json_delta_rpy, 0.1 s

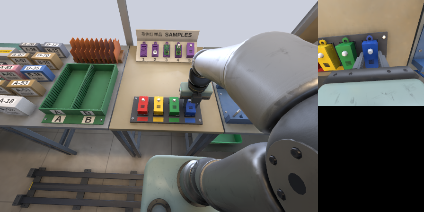R 321 33 35, 0 0 -100, 2 -100 0, 39. Camera 2 153 512, 54 3 -84, 5 -100 0

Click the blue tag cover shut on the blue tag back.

{"arm": {"grip": 0.45}}
